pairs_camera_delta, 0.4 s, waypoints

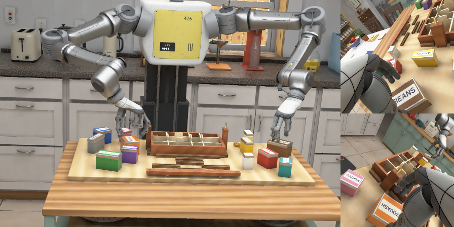R -146 71 1998, -5 96 27, 94 -5 35, 68, tips 12 9 134, 26 93 136, 7 93 136, -11 43 71. L 423 83 2060, -5 96 27, 59 -19 79, 68, tips 12 -8 134, 26 -93 135, 7 -93 135, -11 -43 71. Base. Camera 715, 5 -96 -27

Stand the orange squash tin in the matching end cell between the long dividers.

R: position x=-2 y=+19 z=+6 rotation rx=-0.1 ry=-0.2 rz=-0.1 grip=+1 thumb thumb_x=+0 thumb_y=+0 thumb_z=+0 index index_x=+0 index_y=+0 index_z=+0 middle middle_x=+0 middle_y=+1 middle_z=+0 ring ring_x=+0 ring_y=+0 ring_z=+0 | L: position x=+0 y=+0 z=+0 grip=+1 thumb thumb_x=+0 thumb_y=+1 thumb_z=-1 index index_x=+0 index_y=+0 index_z=+0 middle middle_x=+0 middle_y=+0 middle_z=+0 ring ring_x=+0 ring_y=+0 ring_z=+0 | base forward=+0 left=+0 turn_left=+0.0
